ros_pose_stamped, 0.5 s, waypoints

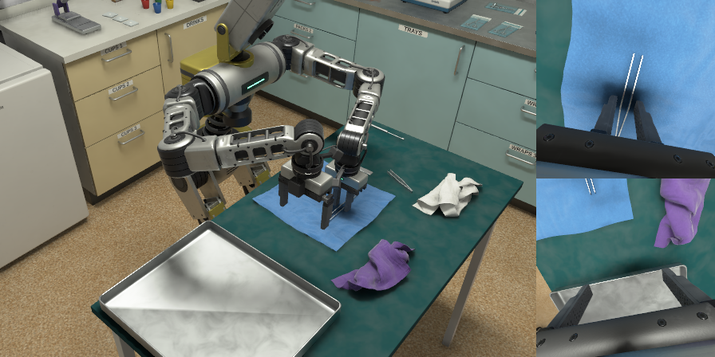R 494 -271 182, 0 0 -100, 100 -2 0, 110. L 455 -23 21, -1 0 -100, -100 2 1, 28. Base. Camera 1016 -1039 1003, -50 61 -62, 77 64 1
right_pose: {position: {x: 0.4941, y: -0.2705, z: 0.1817}, orientation: {x: -0.713, y: -0.701, z: 0.001, w: 0.000}}
right_gripper: {position: 0.1100}
left_pose: {position: {x: 0.4550, y: -0.0231, z: 0.0215}, orientation: {x: 0.701, y: -0.714, z: -0.001, w: 0.003}}
left_gripper: {position: 0.0279}
base: {forward: 0.0000, left: 0.0000, turn_left: 0.000}

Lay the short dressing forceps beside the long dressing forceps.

right_pose: {position: {x: 0.4940, y: -0.2706, z: 0.1818}, orientation: {x: -0.713, y: -0.701, z: 0.002, w: 0.000}}
left_pose: {position: {x: 0.4611, y: 0.0012, z: 0.0509}, orientation: {x: 0.741, y: -0.671, z: -0.002, w: -0.001}}
left_gripper: {position: 0.0309}
